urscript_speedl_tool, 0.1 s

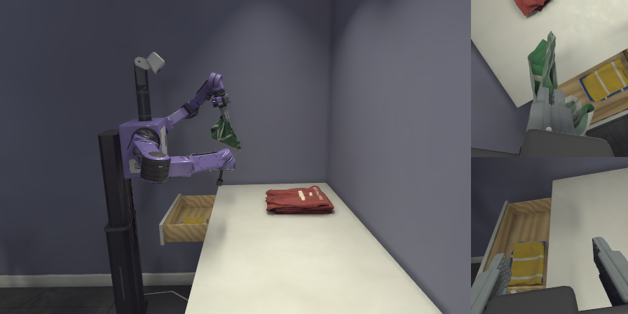R -81 362 1441, -12 41 91, 99 4 11, 89. L -58 145 1750, 24 97 5, -69 20 -70, 3. Base. Camera 1456, -1 21 98, 100 3 0

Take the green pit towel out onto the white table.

speedl(in_tool([0.000, 0.000, 0.000, 0.00, 0.00, 0.00]), a=5) # right
rq_move(14) # right
speedl(in_tool([0.000, 0.000, 0.000, 0.00, 0.00, 0.00]), a=5) # left
rq_move(255) # left
set_base([0.087, 0.000, 0.01])
